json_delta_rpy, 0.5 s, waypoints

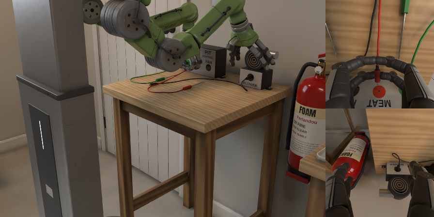R 538 -249 141, 47 -5 -88, 1 100 -6, 126, tips 18 -74 147, 18 74 147, -18 74 147, -18 -74 147. L 589 119 33, 0 0 -100, 0 100 0, 0, tips 19 -4 128, 18 -13 128, -18 -15 130, -18 6 129. Base. Camera -568 -978 454, 63 69 -36, 74 -68 -1

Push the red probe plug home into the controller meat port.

{"right": {"position": {"x": 0.2, "y": -0.1, "z": -0.1}, "thumb": {"thumb_x": 0.0, "thumb_y": 0.1, "thumb_z": 0.0}, "index": {"index_x": 0.0, "index_y": -0.1, "index_z": 0.1}, "middle": {"middle_x": 0.0, "middle_y": -0.1, "middle_z": 0.1}, "ring": {"ring_x": 0.0, "ring_y": 0.6, "ring_z": 0.2}}, "left": {"position": {"x": 13.8, "y": 4.6, "z": -1.8}, "rotation": {"roll": -0.3, "pitch": 1.6, "yaw": -1.6}, "thumb": {"thumb_x": -0.1, "thumb_y": -19.1, "thumb_z": -19.1}, "index": {"index_x": 0.0, "index_y": 30.2, "index_z": -24.6}, "middle": {"middle_x": 0.0, "middle_y": 36.7, "middle_z": -30.9}, "ring": {"ring_x": 0.0, "ring_y": -34.2, "ring_z": -32.3}}, "base": {"forward": 0.1, "left": 0.0, "turn_left": 0.0}}
